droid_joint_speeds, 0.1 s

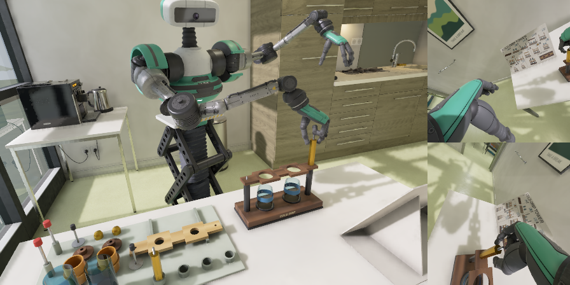R joints 68 4 -62 73 46 -70 19, 558 123 988, -1 0 -100, 77 64 -1, 13, tips 8 27 124, 21 65 125, 7 45 69, -10 41 62, -22 41 56. L joints 88 98 -56 103 93 -81 6, 410 489 1205, 0 0 -100, -100 1 0, 96, tips 15 12 123, 21 -106 124, 4 -106 125, -13 -107 122, -28 -104 102. Torso joints 308. Base. Camera 952 -597 1309, -74 55 -38, 62 79 -5

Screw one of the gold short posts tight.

[0.00, 0.00, 0.00, 0.01, 0.00, 0.00, 0.00, 0.98, 0.007, 0.014, 0.001, 0.002, -0.014, 0.001, 0.000, 0.000, 0.000, 0.000, 0.000, 0.000, 0.000, 0.000, 0.000, 0.00, 0.01, 0.00, 0.00, 0.00, 0.00, 0.00, 0.00, 0.000, 0.000, 0.000, 0.000, 0.000, 0.000, 0.000, 0.000, 0.000, 0.000, 0.000, 0.000, 0.000, 0.000, 0.000, 0.000, 0.000, 0.000, 0.00]
